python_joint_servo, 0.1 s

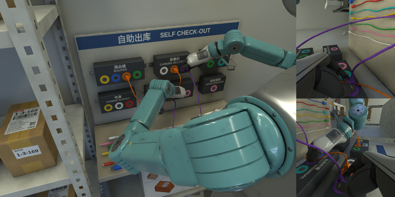R joints 77 32 -62 104 51 -55 -34, 602 -50 281, 75 -3 -66, 5 100 1, 2, tips 19 36 124, 16 62 126, 7 46 63. L joints 52 20 -49 89 53 -47 -70, 607 13 137, 74 -11 -66, 14 99 -2, 2, tips 18 -34 125, 17 -58 127, 7 -44 64. Torso joints 285. Base. Camera -62 400 625, 78 -30 -54, -38 -93 -2
right.servo_j([1.336, 0.559, -1.090, 1.822, 0.897, -0.962, -0.602])
right.gripper.move(0.002)
right.move_thumb(0.019, 0.036, 0.124)
right.move_index(0.016, 0.062, 0.126)
right.move_middle(0.007, 0.046, 0.063)
left.servo_j([0.904, 0.346, -0.855, 1.553, 0.920, -0.814, -1.224])
left.gripper.move(0.002)
left.move_thumb(0.018, -0.034, 0.125)
left.move_index(0.017, -0.058, 0.127)
left.move_middle(0.007, -0.044, 0.064)
torso.move(0.285)
base.move(0.000, 0.000, 0.000)

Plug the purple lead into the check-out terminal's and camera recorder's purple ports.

right.servo_j([1.334, 0.559, -1.089, 1.825, 0.882, -0.964, -0.592])
right.gripper.move(0.003)
right.move_middle(0.007, 0.045, 0.063)
left.servo_j([0.899, 0.348, -0.853, 1.557, 0.912, -0.808, -1.220])
left.gripper.move(0.007)
left.move_thumb(0.015, -0.027, 0.125)
left.move_index(0.015, -0.065, 0.126)
left.move_middle(0.007, -0.044, 0.070)
